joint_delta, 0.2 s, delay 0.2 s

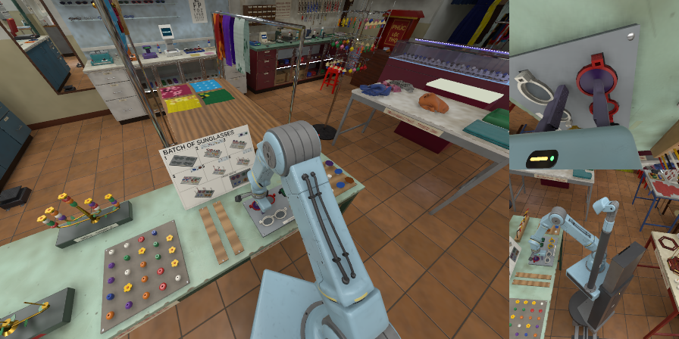R joints -40 46 -3 109 -1 28 71, 449 301 19, 0 1 -100, 72 69 1, 40. Torso joints 551. Base. Head 15 46. Camera 16 204 714, 67 18 -72, 26 -97 0

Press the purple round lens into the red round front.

R500507500498501498499500 T499 B500500500 E499500
